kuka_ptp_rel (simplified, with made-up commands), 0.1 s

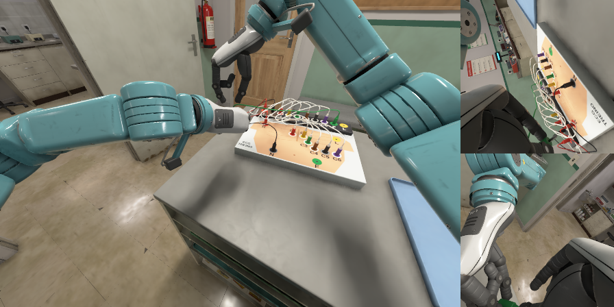R joints 109 7 -51 59 95 -96 -34, 568 0 234, 1 0 -100, 1 100 0, 10, tips 15 29 124, 15 65 125, 7 44 74. L joints 101 32 -75 124 41 -62 -10, 550 -2 176, 86 0 -50, 0 100 0, 0, tips 15 -36 125, 16 -57 126, 7 -45 63. Torso joints 192. Base. Head 0 43. Camera 202 0 390, 73 0 -68, 0 -100 0

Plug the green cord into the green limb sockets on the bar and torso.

R: PTP_REL {A1 -1.44, A2 0.95, A3 0.40, A4 1.64, A5 0.07, A6 0.84, A7 0.75}
R: GRIP(10.7)
L: PTP_REL {A1 -0.01, A2 0.08, A3 0.02, A4 0.06, A5 0.01, A6 0.02, A7 0.00}
L: GRIP(0.0)
